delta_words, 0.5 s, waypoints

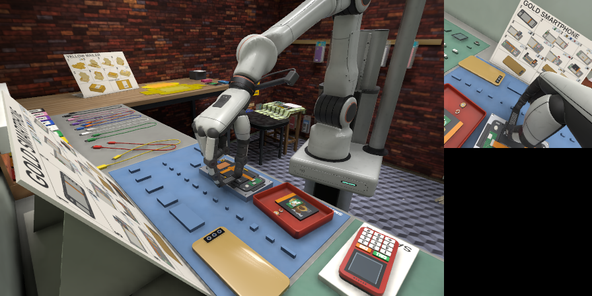R 10 288 494, 7 99 -10, -77 -1 -63, 25, tips 21 34 177, 21 96 178, 9 64 90, -15 61 80, -31 59 73. Base. Camera 344, 0 41 91, 100 1 0

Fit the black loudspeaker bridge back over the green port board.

R right 62 down 2 away 12 tipaway 0 close 15t501517496i502485496m500499501r500501500l501500500 B500500500
